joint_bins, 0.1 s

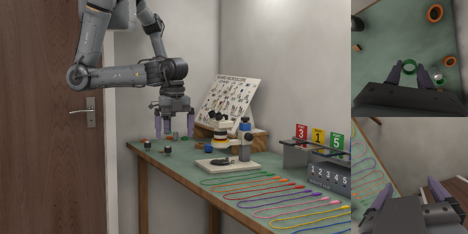R joints -22 -3 20 122 21 -102 35, 269 -380 247, 0 0 -100, -96 -27 0, 94. L joints 40 73 -115 83 -16 -6 93, 191 541 79, 0 0 -100, 12 99 0, 41. Torso joints 702. Base. Camera 332 -1773 528, -4 99 -16, 100 4 0

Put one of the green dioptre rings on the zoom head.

128 128 128 128 128 128 128 255 134 130 131 141 119 118 123 84 128 128 128 128
